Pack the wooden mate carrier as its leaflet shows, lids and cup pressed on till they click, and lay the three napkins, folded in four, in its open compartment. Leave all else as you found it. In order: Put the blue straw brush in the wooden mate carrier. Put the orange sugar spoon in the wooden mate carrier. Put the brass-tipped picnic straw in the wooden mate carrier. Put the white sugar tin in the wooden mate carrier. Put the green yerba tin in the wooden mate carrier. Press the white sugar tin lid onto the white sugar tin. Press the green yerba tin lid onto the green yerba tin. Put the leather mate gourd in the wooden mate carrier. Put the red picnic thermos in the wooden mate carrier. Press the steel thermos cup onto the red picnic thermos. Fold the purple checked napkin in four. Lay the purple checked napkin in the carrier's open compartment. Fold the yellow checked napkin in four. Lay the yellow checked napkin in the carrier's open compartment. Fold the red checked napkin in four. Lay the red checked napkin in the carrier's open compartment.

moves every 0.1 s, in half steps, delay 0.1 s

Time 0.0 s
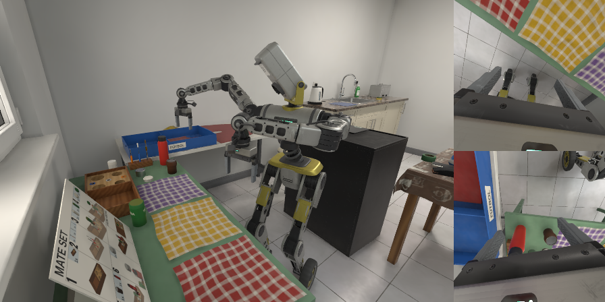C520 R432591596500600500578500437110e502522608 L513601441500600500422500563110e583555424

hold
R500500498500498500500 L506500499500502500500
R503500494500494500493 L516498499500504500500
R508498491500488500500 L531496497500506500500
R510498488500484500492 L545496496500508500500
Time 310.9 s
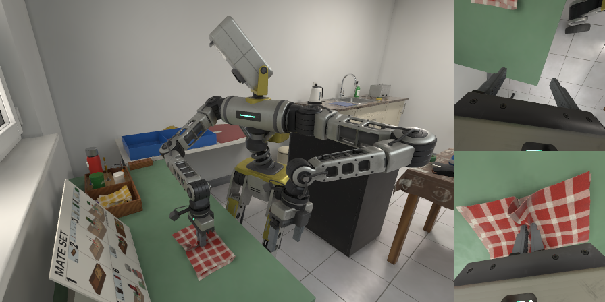C520 R477647403500600500446500584008e443583466 L540618371488599493585514551090e617549380

R498474500
R498470500
R500470500
R502470500
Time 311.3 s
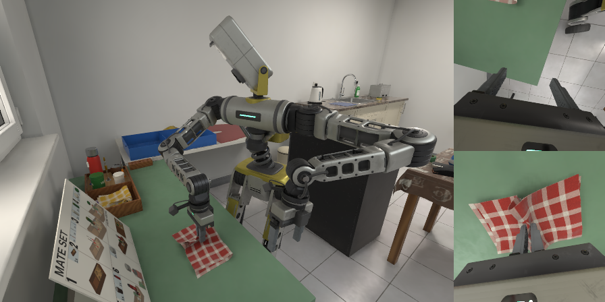C520 R477641403500600500446500584008e441581465 L540618371488599493585514551090e617549380

R500470500
R500474500
R500480500 L500500500
R500488500
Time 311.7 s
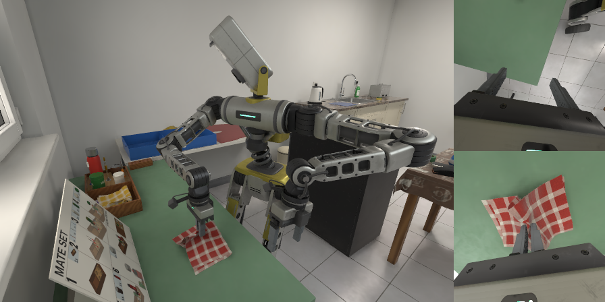C520 R477636403500600500446500584008e440579465 L540618371488599493585514551090e617549380

hold
hold
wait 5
R500490500
R500478500498500500500
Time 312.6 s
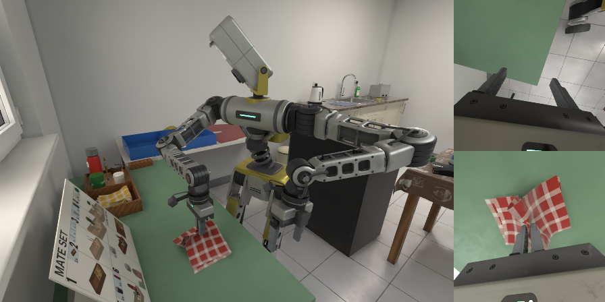C520 R477635403500600500446499584008e440578465 L540618371488599493585514551090e617549380

R498466500498498500500
R498460502
R498456500500498502500
R498456502
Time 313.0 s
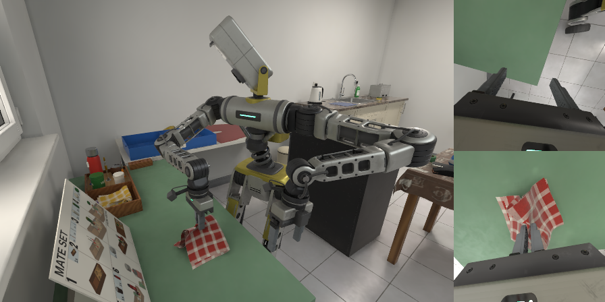C520 R477627403500600499445500584008e438575464 L540618371488599493585514551090e617549380

R495456505500498502500
R490458509500496500500
R483460513500492502500
R477462518499488504500
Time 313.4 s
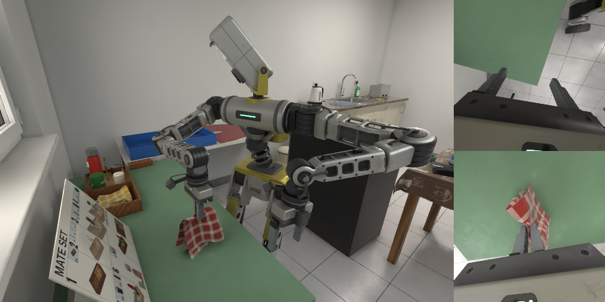C520 R475618405499600499443500582008e435570465 L540618371488599493585514551090e617549380

R467464529499480508500
R457466535498474510500
R452472543498474510500
R450476544498474510500e458462546
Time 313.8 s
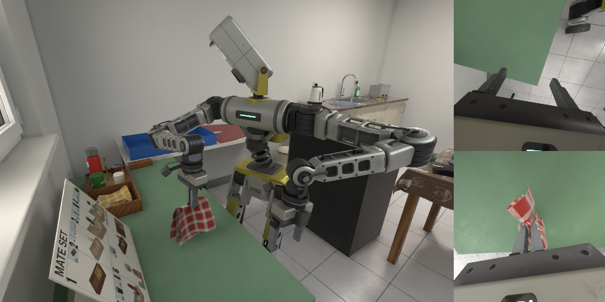C520 R468610411493600497431497572008e428566472 L540618371488599493585514551090e617549380

R448476544498474510500e457452549
R448476544498474510500e462462554
R450476542498474510500
R450476542498474510500
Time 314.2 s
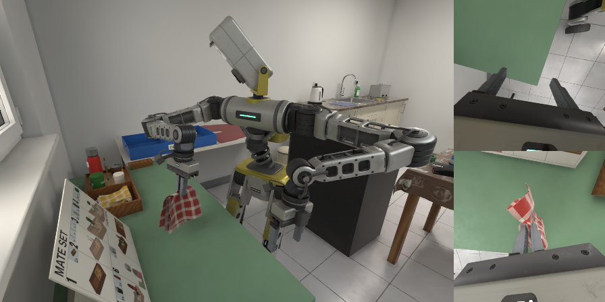C520 R458605420487599494420493560008e422559481 L540618371488599493585514551090e617549380

R448476542500474510500
R448478544500474510500
R446482543500474510500
R444484541500476510500
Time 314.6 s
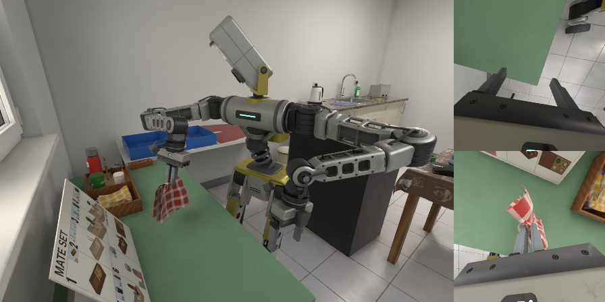C520 R445600430481598489410487541008e415554498 L540618371488599493585514551090e617549380

R444488541500476510500
R444492541503478509500
R442494543505478509500
R442496541505478509500
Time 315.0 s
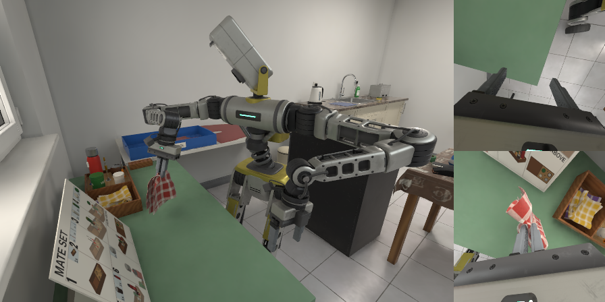C520 R435598438476596486405481526008e414552509 L540618371488599493585514551090e617549380

R442496541503478509500
R442496541503478509500
R442496541502478511500
R442496541504478511500
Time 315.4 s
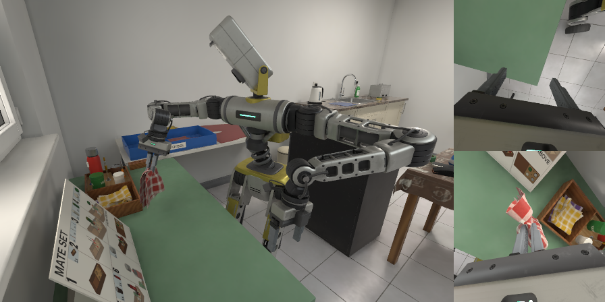C520 R422597448473595485404474510008e415550524 L540618371488599493585514551090e617549380

R442496541505478509500
R440496540503478509500
R441496539503478509500
R441496539504478511500
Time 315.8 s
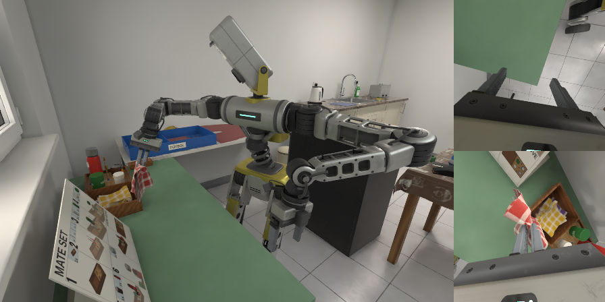C520 R409596456469593482406467493008e418548538 L540618371488599493585514551090e617549380

R441496535504478511500
R440498528503480509500
R442500520503482509500
R445500515505484509500
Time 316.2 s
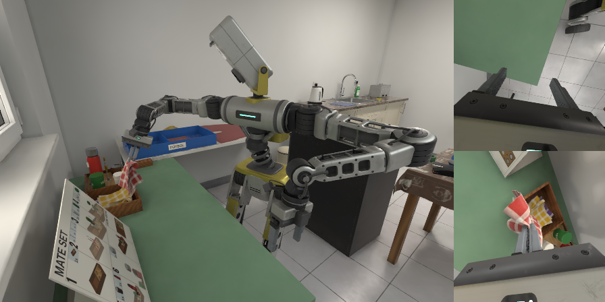C520 R395595465465591479411460476003e423547548 L540618371488599493585514551090e617549380

R446500509505484509500
R444500505503484509500
R444502505503484509500
R449502503505486509500
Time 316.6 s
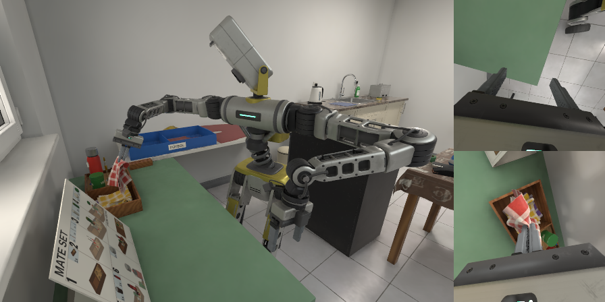C520 R383595467462590477418456464003e423547549 L540618371488599493585514551090e617549380

R461500501503490507500
R474500500501492504500
R486500500
hold
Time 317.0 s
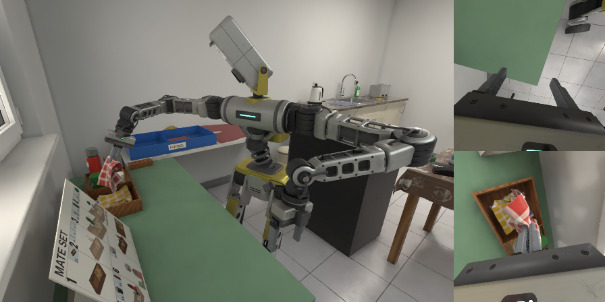C520 R376596467460589476422454457003e423547548 L540618371488599493585514551090e617549380

R500500500500500502500
hold
hold
hold
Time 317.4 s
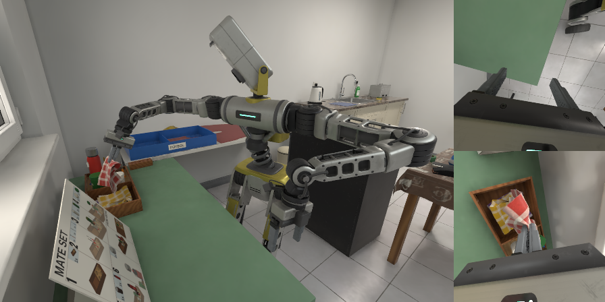C520 R375596467460588475423453457003e423547548 L540618371488599493585514551090e617549380

hold
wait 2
R489500494500500502500
R478500488497498504500
R463504479497498508500
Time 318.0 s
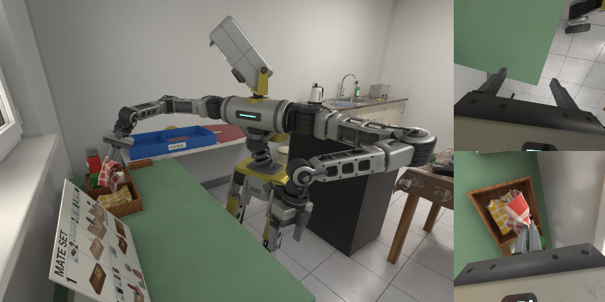C520 R373596466459587475424451457003e422548547 L540618371488599493585514551090e617549380

R452504472494498511500
R445506468494498513500
R443506468493498515500
R443506468493498515500
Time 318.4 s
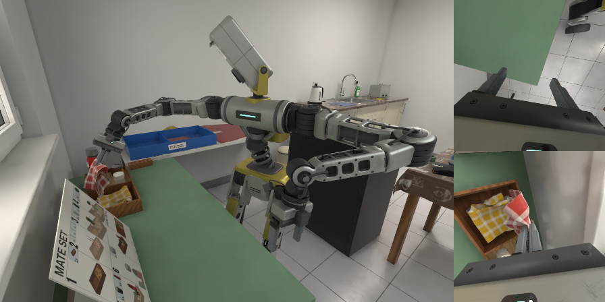C520 R361597459451582470429443458003e419550541 L540618371488599493585514551090e617549380

R445506468493498515500
R449508469491498515500e489506470
R452512470491498515500
R452512472491500515500
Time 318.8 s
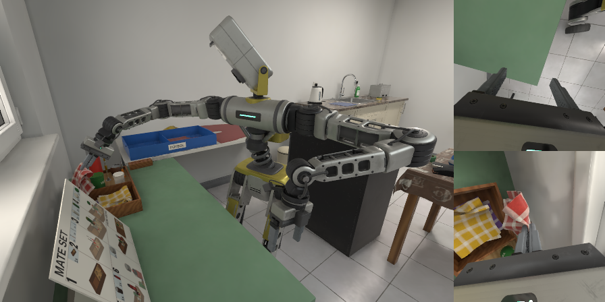C520 R350599453443575465437433461003e417552534 L540618371488599493585514551090e617549380

R454516472491500515500
R458520474491500515500
R465526478492500513500
R476532486495500507500
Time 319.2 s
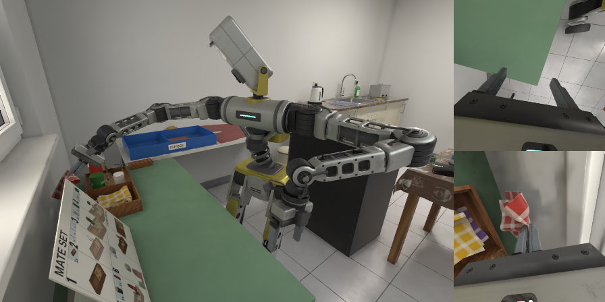C520 R341603447436566461444425465003e416555527 L540618371488599493585514551090e617549380

R487538492497500504500
R496542497
R506542503498500502500
R516534511
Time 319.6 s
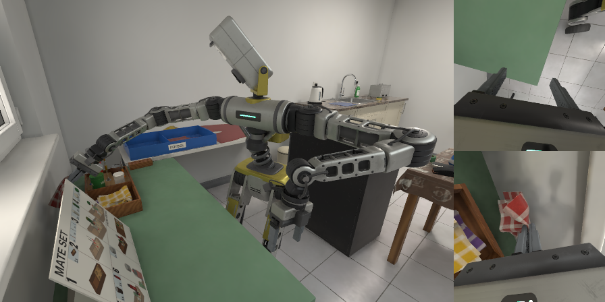C520 R339612446435564460445424466003e416559525 L540618371488599493585514551090e617549380

R528528517
R533520522
R535514522
R535512522
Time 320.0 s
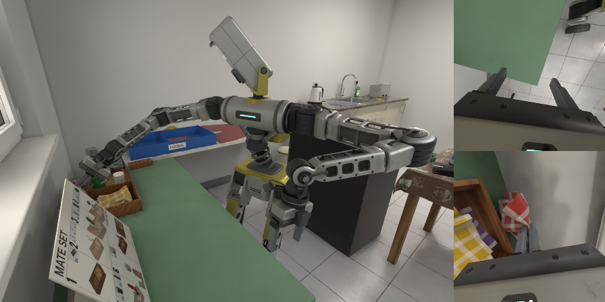C520 R346617450435564460445423467003e418560531 L540618371488599493585514551090e617549380

R535514522
R535514522502500498500
R533514520503500496500
R533516520503500494500
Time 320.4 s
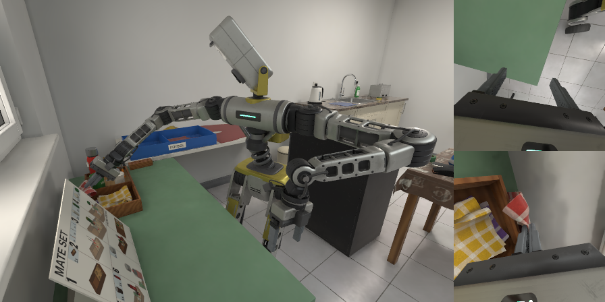C520 R353620455435565460444424466003e419559537 L540618371488599493585514551090e617549380

R533516520503500494500
R531516522505500495500
R531518520505500493500
R531518520503500492500
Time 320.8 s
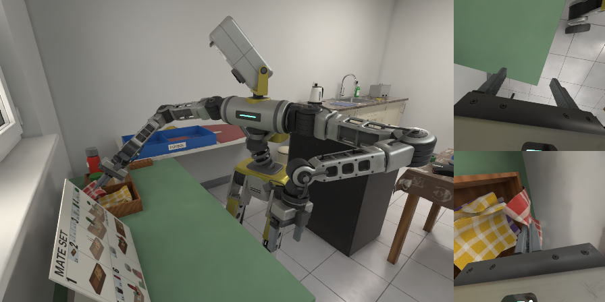C520 R360623459438569462441428464003e421558541 L540618371488599493585514551090e617549380

R530518517503500494500
R528518517505500495500
R526516517505500493500
R526516517503500492500
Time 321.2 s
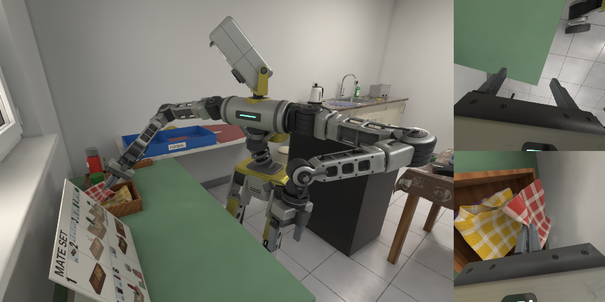C520 R367627463442573465438432462003e422557544 L540618371488599493585514551090e617549380

R526518517503500494500
R522518514503500494500
R519514509503500494500
R511506506
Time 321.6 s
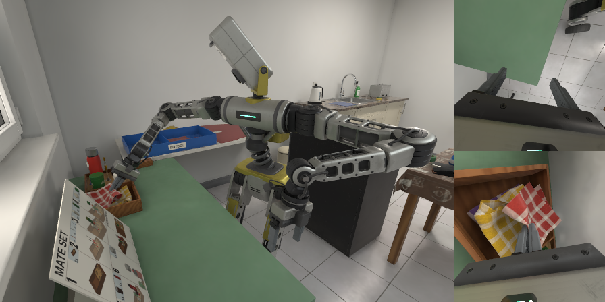C520 R372631466445576466435435460003e422556546 L540618371488599493585514551090e617549380

R504502503
hold
hold
hold
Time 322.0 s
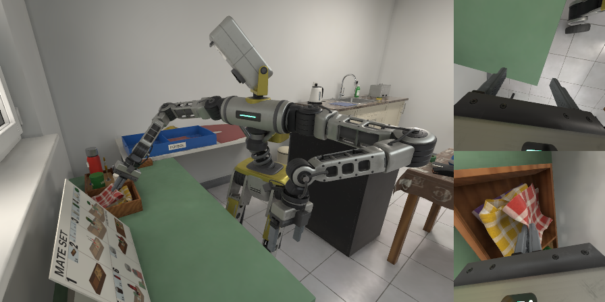C520 R372631466445577466435436460003e423556546 L540618371488599493585514551090e617549380

hold
R498500498
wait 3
R508506503502500498500
R515512509503500496500
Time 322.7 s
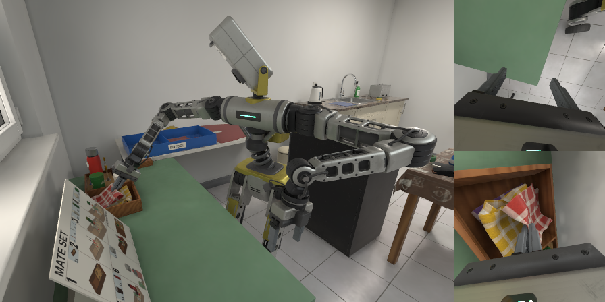C520 R372631466446577467434436460003e422556546 L540618371488599493585514551090e617549380

R518518511503500494500
R518520513503500492500
R518520511505500493500
R517520509505500493500
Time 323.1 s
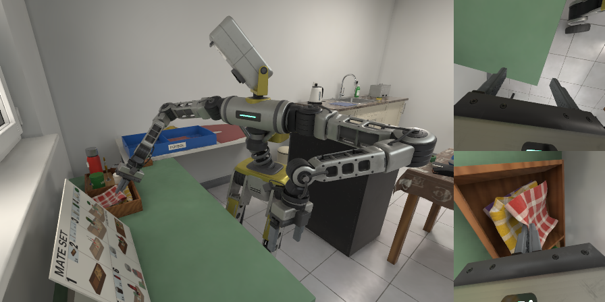C520 R376635469449580469432440459003e423556546 L540618371488599493585514551090e617549380

R513520506506500491500
R509516506505500493500
R506510503
hold
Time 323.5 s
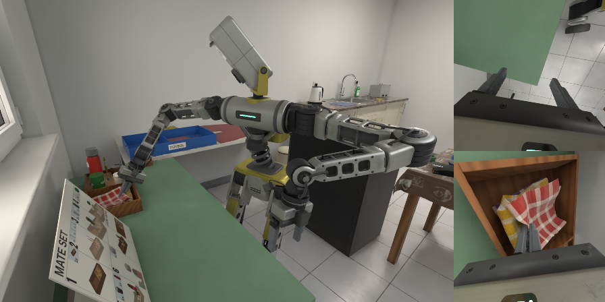C520 R378639470453584472429445457003e423557545 L540618371488599493585514551090e617549380

hold
hold
R500496500500500498517
R500492500
R500494500500500500500
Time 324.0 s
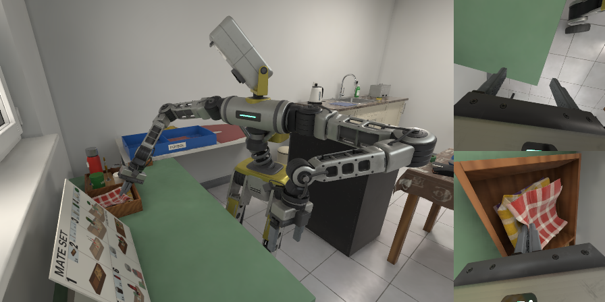C520 R378638470454584472428446456020e423557546 L540618371488599493585514551090e617549380

R500498500
hold
hold
R504490503
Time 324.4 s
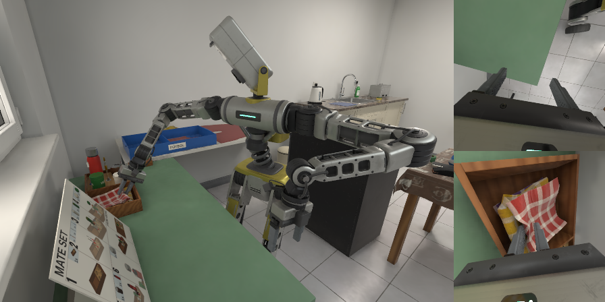C520 R378638470454584472428446456020e423557546 L540618371488599493585514551090e617549380

R509482506
R513472508
R515468509
R516468511
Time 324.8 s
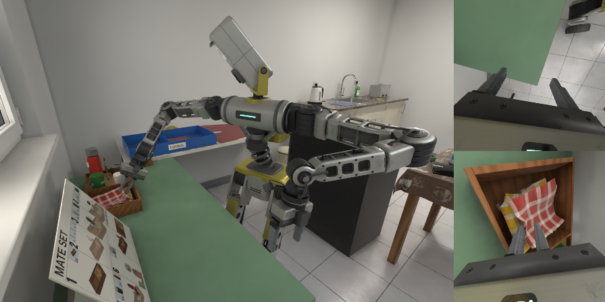C520 R381632472453584472428445456020e424554549 L540618371488599493585514551090e617549380

R518470513500500500506
R522470516500500498500
R526468517503500496516
R533462522505500493500
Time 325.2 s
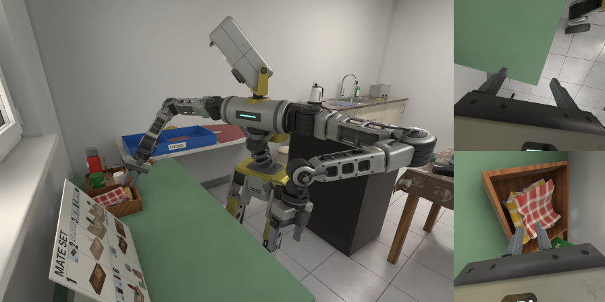C520 R386626475454585472428447456038e427549554 L540618371488599493585514551090e617549380

R542458529506500491515
R551462535506500491500
R556470538506500491519
R562480543506500489500e534474538
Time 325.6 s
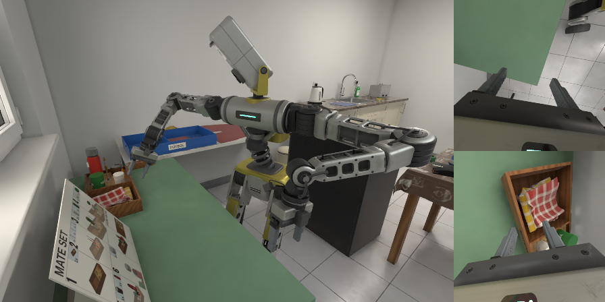C520 R395618481459588475425452454067e430544559 L540618371488599493585514551090e617549380

R563490545506500489513
R558494540506500491500
R547498534505500493505
R534500524503500494500
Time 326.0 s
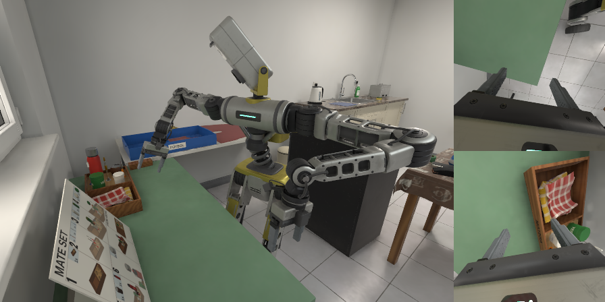C520 R408616490466592479422460452090e438538566 L540618371488599493585514551090e617549380

R522500516503500496500
R511500508
hold
hold
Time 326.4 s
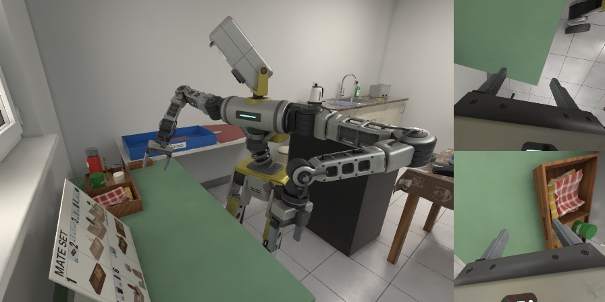C520 R412616493467593480421462452090e441536569 L540618371488599493585514551090e617549380

hold
hold
hold
hold
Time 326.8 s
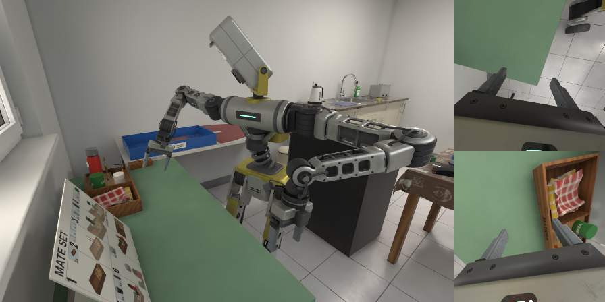C520 R412616493468593480421462452090e441536569 L540618371488599493585514551090e617549380

hold
hold
